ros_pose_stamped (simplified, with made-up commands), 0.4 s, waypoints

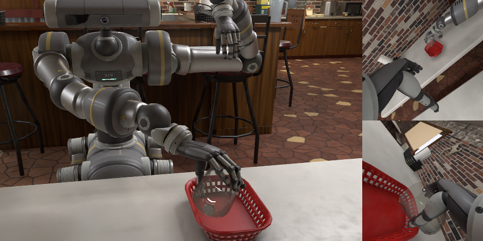R 936 227 834, 45 21 -87, 47 77 43, 72, tips 13 -4 105, 17 85 105, 3 76 106, -11 78 103, -24 75 92. L 480 356 1036, 0 0 -100, -100 0 0, 81, tips 13 10 103, 18 -89 104, 3 -89 105, -11 -90 102, -24 -88 86. Camera 1521 45 1191, -93 16 -33, 17 99 0
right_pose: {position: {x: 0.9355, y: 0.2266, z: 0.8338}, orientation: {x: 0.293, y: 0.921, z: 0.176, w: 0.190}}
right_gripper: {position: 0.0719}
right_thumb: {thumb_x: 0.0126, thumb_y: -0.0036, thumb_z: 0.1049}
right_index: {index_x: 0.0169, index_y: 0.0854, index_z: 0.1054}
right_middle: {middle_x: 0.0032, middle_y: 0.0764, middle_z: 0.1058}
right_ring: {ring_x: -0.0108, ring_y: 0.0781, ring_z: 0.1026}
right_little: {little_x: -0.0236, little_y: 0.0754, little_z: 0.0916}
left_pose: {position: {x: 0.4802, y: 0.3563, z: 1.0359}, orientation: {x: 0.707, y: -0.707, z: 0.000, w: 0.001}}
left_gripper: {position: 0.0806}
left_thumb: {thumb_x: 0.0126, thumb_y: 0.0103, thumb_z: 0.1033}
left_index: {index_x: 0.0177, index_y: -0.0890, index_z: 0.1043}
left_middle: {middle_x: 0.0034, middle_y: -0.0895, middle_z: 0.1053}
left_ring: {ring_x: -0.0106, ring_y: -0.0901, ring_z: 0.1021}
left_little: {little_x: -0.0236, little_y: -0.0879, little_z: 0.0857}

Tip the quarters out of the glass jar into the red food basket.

right_pose: {position: {x: 0.9386, y: 0.2375, z: 0.8248}, orientation: {x: 0.232, y: 0.917, z: 0.134, w: 0.296}}
right_gripper: {position: 0.0563}
right_thumb: {thumb_x: 0.0136, thumb_y: 0.0344, thumb_z: 0.1039}
right_index: {index_x: 0.0169, index_y: 0.0654, index_z: 0.1084}
right_middle: {middle_x: 0.0042, middle_y: 0.0593, middle_z: 0.1026}
right_ring: {ring_x: -0.0108, ring_y: 0.0731, ring_z: 0.1026}
right_little: {little_x: -0.0236, little_y: 0.0754, little_z: 0.0919}
left_pose: {position: {x: 0.4797, y: 0.3564, z: 1.0362}, orientation: {x: 0.707, y: -0.707, z: 0.000, w: 0.000}}
